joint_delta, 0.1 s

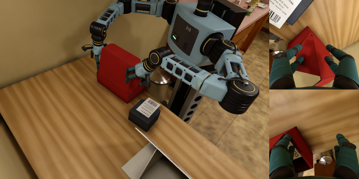R joints 87 40 -97 88 -95 83 -45, 521 -196 872, 2 -5 -100, 7 -100 5, 112, tips 19 -67 130, 19 66 131, -19 67 131, -19 -65 132. L joints 96 62 -97 131 -93 59 59, 408 98 961, 22 -43 -88, 94 -14 31, 61, tips 19 38 131, 19 -38 131, -19 -38 131, -19 38 131. Torso joints 669. Base. Camera 714 689 1541, -34 -63 -70, -92 37 11

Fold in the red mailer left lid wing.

R498486490485491510507490t500515504i500500500m500500500r500496498 L501451498501462509564499t500500500i500500500m500499501r500500500 B500500500
